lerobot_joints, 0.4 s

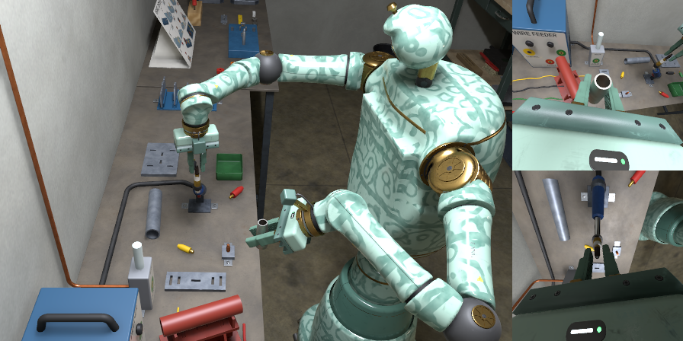R joints 92 19 -85 67 -131 114 92, 569 -127 227, 0 0 -100, -99 -13 0, 19. L joints 52 70 -43 138 -151 72 24, 473 228 312, 76 -32 -57, -39 -92 0, 24. Torso joints 394. Base. Camera 634 945 1067, -17 -77 -62, -98 17 5
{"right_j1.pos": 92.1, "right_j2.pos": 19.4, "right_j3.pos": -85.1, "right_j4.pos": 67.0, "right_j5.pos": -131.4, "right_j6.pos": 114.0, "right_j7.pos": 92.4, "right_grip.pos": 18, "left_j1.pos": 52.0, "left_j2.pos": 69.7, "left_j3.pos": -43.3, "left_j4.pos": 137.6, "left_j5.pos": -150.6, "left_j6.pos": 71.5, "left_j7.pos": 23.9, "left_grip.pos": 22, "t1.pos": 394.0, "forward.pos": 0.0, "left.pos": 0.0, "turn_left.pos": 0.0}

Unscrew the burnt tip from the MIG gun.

{"right_j1.pos": 88.3, "right_j2.pos": 18.9, "right_j3.pos": -78.2, "right_j4.pos": 66.8, "right_j5.pos": -139.6, "right_j6.pos": 119.3, "right_j7.pos": 139.1, "right_grip.pos": 18, "left_j1.pos": 51.9, "left_j2.pos": 69.7, "left_j3.pos": -43.3, "left_j4.pos": 137.6, "left_j5.pos": -150.6, "left_j6.pos": 71.5, "left_j7.pos": 23.9, "left_grip.pos": 13, "t1.pos": 394.4, "forward.pos": 0.0, "left.pos": 0.0, "turn_left.pos": 0.0}
